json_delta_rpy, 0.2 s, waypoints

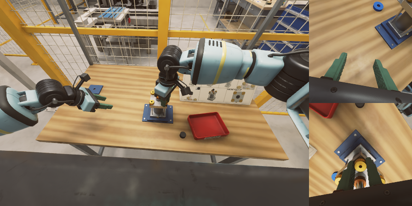R 466 -27 150, 0 0 -100, -85 52 0, 24. L 463 254 128, 45 -46 -77, -71 -70 0, 56. Base. Camera 133 4 559, 62 3 -78, 6 -100 0

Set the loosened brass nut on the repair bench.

{"right": {"position": {"x": -0.3, "y": -0.2, "z": 0.3}, "rotation": {"roll": -0.1, "pitch": 0.1, "yaw": 2.0}, "grip": 0.13}, "left": {"position": {"x": -0.1, "y": 0.0, "z": 0.1}}}
